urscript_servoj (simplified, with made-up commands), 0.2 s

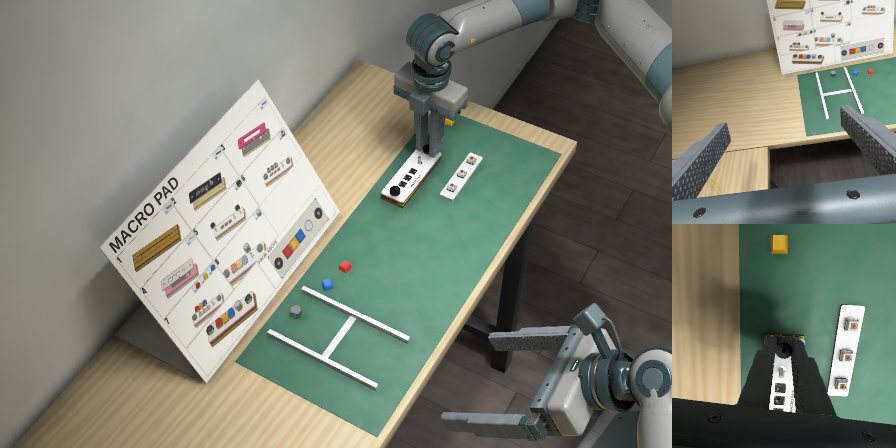R joints 84 80 -80 108 -90 93 159, 490 -533 36, 0 0 -100, -74 67 0, 19. L joints 88 50 -45 139 -102 88 48, 534 152 320, 69 -43 -58, -57 -82 -7, 128. Torso joints 569. Base. Camera 721 806 1423, -2 -64 -76, -100 8 -4
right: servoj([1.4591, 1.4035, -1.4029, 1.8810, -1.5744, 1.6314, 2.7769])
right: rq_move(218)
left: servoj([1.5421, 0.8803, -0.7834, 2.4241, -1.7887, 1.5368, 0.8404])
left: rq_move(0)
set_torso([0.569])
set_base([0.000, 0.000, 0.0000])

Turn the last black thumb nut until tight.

right: servoj([1.4587, 1.4079, -1.4012, 1.8820, -1.5714, 1.6242, 2.7734])
right: rq_move(188)
set_base([0.000, 0.000, 0.0002])
